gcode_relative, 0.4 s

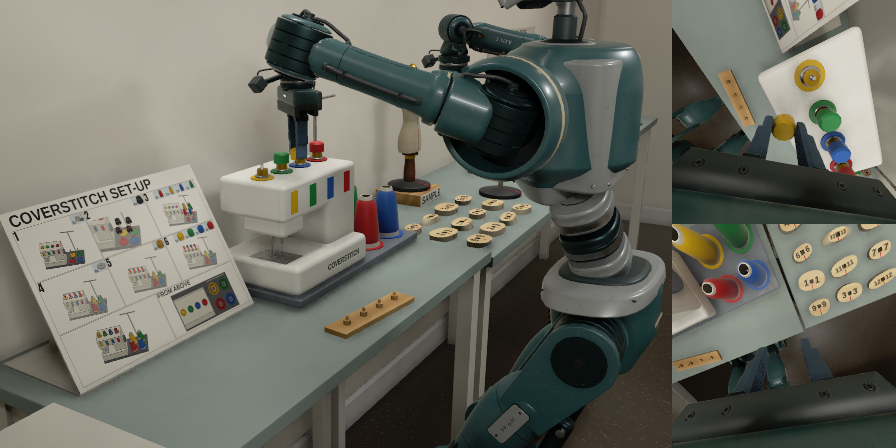R 361 -323 299, 1 0 -100, -18 -98 0, 46. L 499 87 294, -1 0 -100, 79 -61 -1, 31. Base. Camera -335 1295 599, 50 -81 -30, -85 -53 0

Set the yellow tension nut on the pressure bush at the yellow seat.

T2 G91 G1 X34.7 Y22.0 Z18.3 A-0.3 B-0.3 C15.9 S1.0
